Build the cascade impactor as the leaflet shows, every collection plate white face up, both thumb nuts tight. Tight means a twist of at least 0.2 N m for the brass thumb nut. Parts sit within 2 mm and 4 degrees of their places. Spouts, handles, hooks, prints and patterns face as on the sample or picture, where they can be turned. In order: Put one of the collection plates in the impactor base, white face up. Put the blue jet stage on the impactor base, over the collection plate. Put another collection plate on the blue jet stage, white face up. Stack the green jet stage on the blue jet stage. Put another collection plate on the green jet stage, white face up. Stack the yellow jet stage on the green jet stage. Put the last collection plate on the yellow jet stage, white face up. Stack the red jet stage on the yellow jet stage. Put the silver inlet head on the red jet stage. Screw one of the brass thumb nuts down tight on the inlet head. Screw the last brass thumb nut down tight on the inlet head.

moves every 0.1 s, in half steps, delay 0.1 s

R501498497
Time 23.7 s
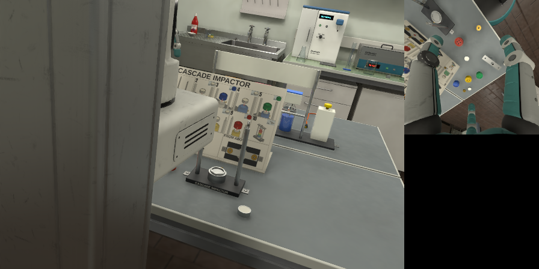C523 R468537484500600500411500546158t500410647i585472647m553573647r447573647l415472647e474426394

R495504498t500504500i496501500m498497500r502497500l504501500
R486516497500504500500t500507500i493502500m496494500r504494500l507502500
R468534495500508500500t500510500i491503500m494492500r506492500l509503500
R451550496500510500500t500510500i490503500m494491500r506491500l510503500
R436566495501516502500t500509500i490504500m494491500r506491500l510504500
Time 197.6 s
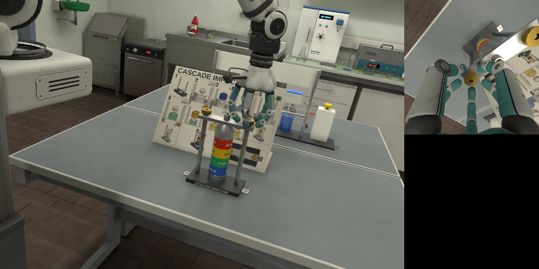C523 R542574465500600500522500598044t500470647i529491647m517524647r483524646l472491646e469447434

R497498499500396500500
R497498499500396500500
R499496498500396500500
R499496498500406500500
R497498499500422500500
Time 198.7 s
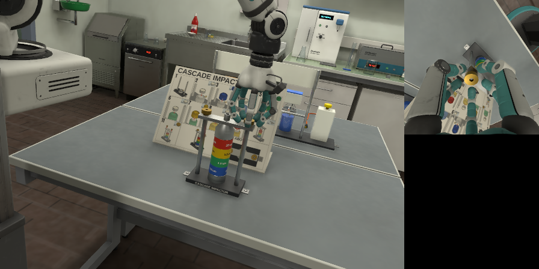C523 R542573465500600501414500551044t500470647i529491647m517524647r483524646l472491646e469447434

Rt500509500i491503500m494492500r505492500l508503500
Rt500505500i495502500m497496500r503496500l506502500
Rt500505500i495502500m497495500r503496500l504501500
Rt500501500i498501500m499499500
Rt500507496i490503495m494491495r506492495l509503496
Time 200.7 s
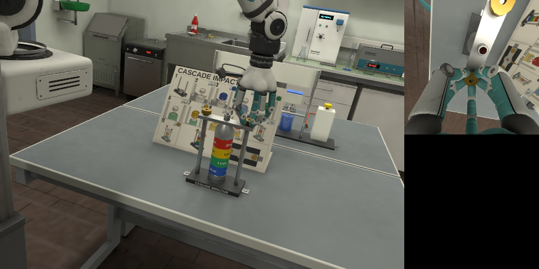C523 R542574464500600500592500538022t500480645i518495645m510515645r489515645l481494645e469447434

R496496500502606499500
R496496500502604499500
R496496500500604500500i472506481m484476480r515476481l528509480
R496496500500604500500
R496496500500604500500
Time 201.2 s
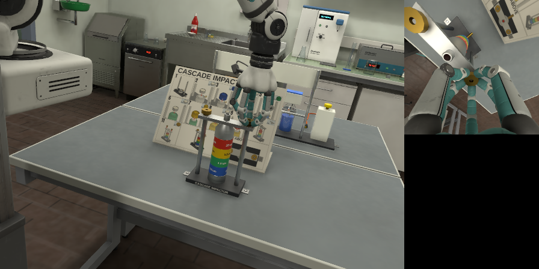C523 R542574464500600500584500446022t500480645i518495645m510515645r489515645l481494645e469447434

R496496501502606499500
R496496501502606499500
R496496501500604500500
R496496501500604500500
R496496501500606500500t500521487i473511480m479479480r511474481l528503481
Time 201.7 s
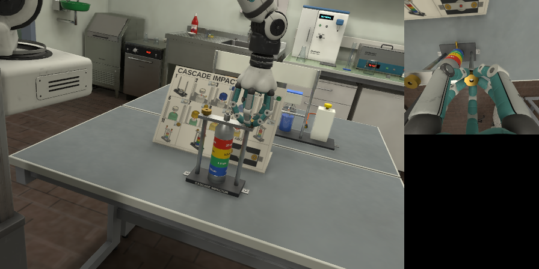C523 R542574464500600500503500400022t500480645i517491645m514512645r492517644l481499644e469447434

R496494501500606500500i476515481m476482481r508472482l529497482
R498494501500604500500i478519482m473486482r504471483l528492483
R498494501500596500500t500520488i479520482m472487482r503471483l529490483
R498494501499582498500i480522482m471488482r502470483l529488482
R496494501499552498500i481524483m470489482r500470483l530484482
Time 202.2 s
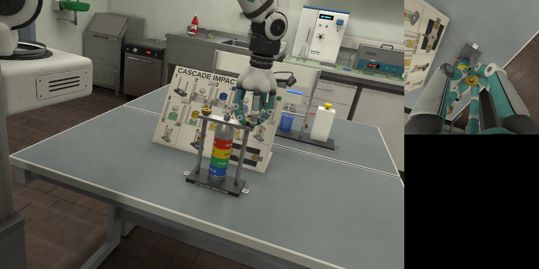C523 R542574464500600500423500436022t500480645i513486644m517508644r497518643l481505643e469447434

R497494503502524499500t501520488i485528484m471492483r498469483l531479482
Rt501520488i486530484m470493484r496469484l531476482
R497494503500504500500t501519489i487531485m470494484r495468484l530477483
Rt501519489m469494484r494468484
Rt501517490i485524486m475491485r499472485l528483484
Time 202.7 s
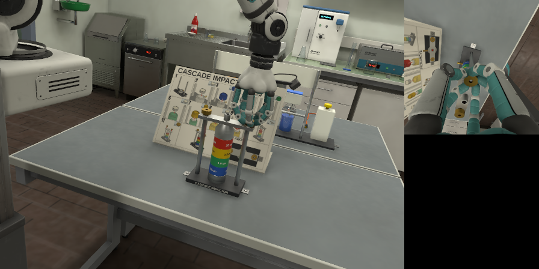C523 R542574464500600500415500448021t500480645i512485644m515509644r498518643l481505643e469447434

R497494503t500507496i492507495m490496495r499487495l513496494
Rt500500499i499500500m501499500r501500500l500501500
R497494503500502500500t500499500i501500500m501500500r499501500l499500500
hold
Ri501501499m498501499r497500500l499498500
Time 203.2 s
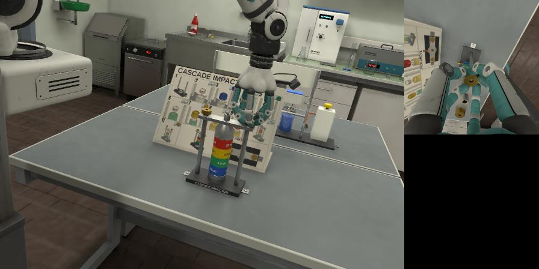C523 R542574464500600500414500448026t500478646i514483644m519509645r499521644l480507643e469447434

Rt500498500i502501499m499502499r497500500l498498500
Rt500495500i508501500m501508500r493504501l493494501
Rt500494501i511501502m502511501r488504502l493490503
R497494499t500498500i509506502m498511501r489501502l497492502
R497482499t500497501i508505502m499508502r492502502l497493502
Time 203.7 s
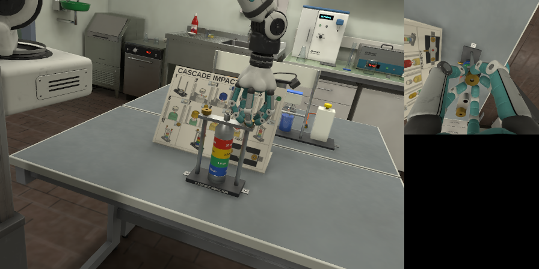C523 R542574465500600500414500449036t500473646i522485645m520517645r490524645l474499645e469447434

R494468496t500494500i508503501m501507501r494504501l494494501
R484450491t500490501i510500501m504508501r493507501l491493501
R469438486t500488501i512498501m506510501r492508501l489493501
R453430480t500488500i512497500m506511500r492509500l488494500
R444434477t500488500i512497500m507510500r492510500l488495500
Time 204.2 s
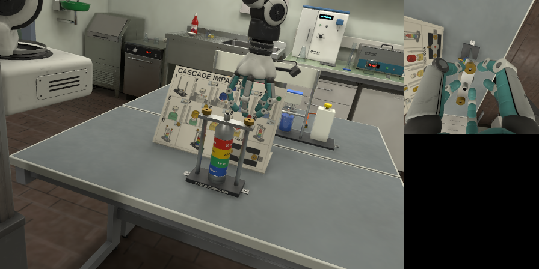C523 R538562463500600500414500449058t500462647i535488647m522530647r479530647l465489646e459438430

R446446476t500488500i512497500m507510500r492510500l488496500
R454462482t500488500i512497500m507510500r492510500l488496500
R469474486t500490500i511497500m506509500r493509500l489496500
R481484490
R491492495
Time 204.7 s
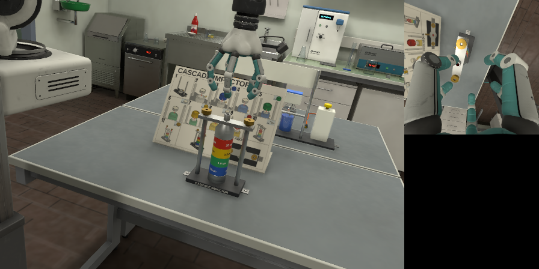C523 R526551458500600500414500449092t500445647i552483647m532544647r468544647l448483646e448431426

hold
Rt500499500m501501500
hold
hold
hold
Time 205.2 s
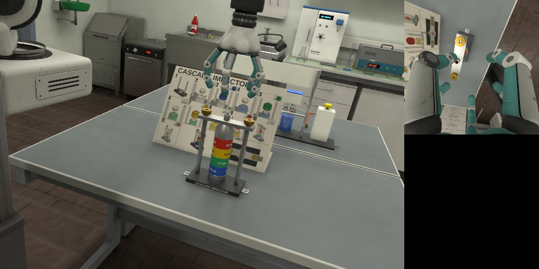C523 R526551458500600500414500449098t500443647i554483646m533546647r467546647l446482646e448431425

hold
hold
hold
hold
hold
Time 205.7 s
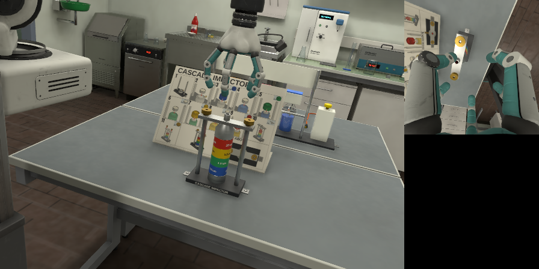C523 R526551458500600500414500449098t500443647i554483646m534546647r467546647l446482646e448431426

done
